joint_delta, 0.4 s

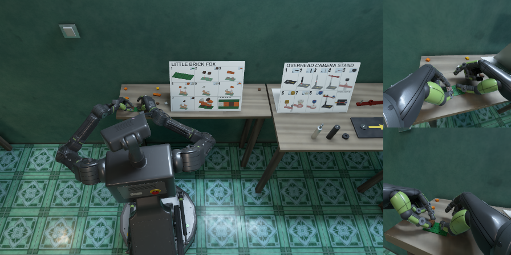R joints 40 25 -52 115 1 -53 85, 539 23 805, 44 64 -64, 87 -13 47, 13, tips 16 27 124, 15 68 125, 6 43 74, -10 40 66, -22 39 60. L joints 46 39 -41 111 55 -60 64, 520 66 801, 1 -68 -74, -100 3 -4, 4, tips 16 -34 124, 16 -61 125, 7 -45 64, -10 -43 58, -21 -41 52. Torso joints 222. Base. Camera -515 -149 2108, 54 -8 -84, -14 -99 0

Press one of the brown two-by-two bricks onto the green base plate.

R498500498497498501499510t494489500i500500500m500500500r500500500l501500500 L498500499498500503497496t501494499i501507498m500500500r500500499l500500500 B500500500
